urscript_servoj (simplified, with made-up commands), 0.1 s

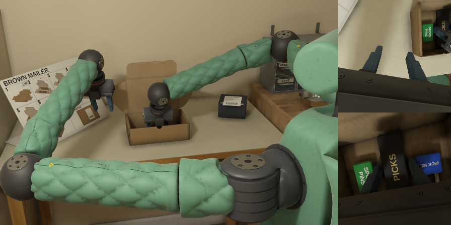R joints 109 7 -111 93 82 -74 101, 809 168 21, 42 -11 -90, -24 -97 0, 56. L joints 86 61 -67 101 90 -89 8, 814 380 156, 27 -20 -94, -55 -84 2, 50. Torso joints 450. Camera -534 713 698, 84 -38 -38, -42 -91 -2
right: servoj([1.9063, 0.1264, -1.9407, 1.6240, 1.4241, -1.2974, 1.7699])
right: rq_move(124)
left: servoj([1.5045, 1.0576, -1.1741, 1.7709, 1.5738, -1.5579, 0.1318])
left: rq_move(139)
set_torso([0.450])

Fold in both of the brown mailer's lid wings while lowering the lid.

right: servoj([1.9081, 0.1276, -1.9388, 1.6240, 1.4261, -1.2992, 1.7680])
left: servoj([1.5054, 1.0562, -1.1733, 1.7693, 1.5760, -1.5594, 0.1277])
